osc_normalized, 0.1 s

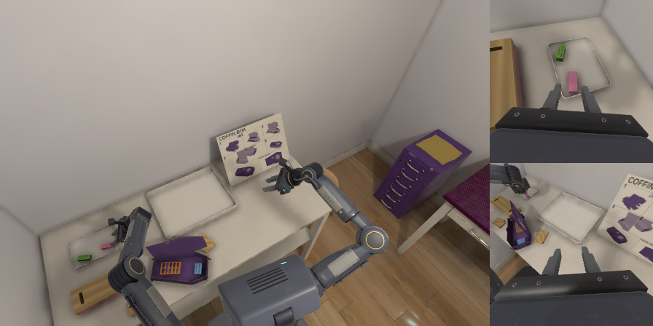R 472 -341 325, 54 48 -69, 67 -74 0, 40. L 694 329 81, 24 66 -71, 94 -34 0, 40. Base. Camera -94 131 1319, 55 -34 -76, -50 -87 3

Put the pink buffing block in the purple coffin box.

[0.000, 0.000, 0.000, 0.000, 0.000, 0.000, 0.27, 0.008, -0.005, 0.000, 0.000, 0.000, 0.009, 0.27, 0.000, 0.000, 0.000]
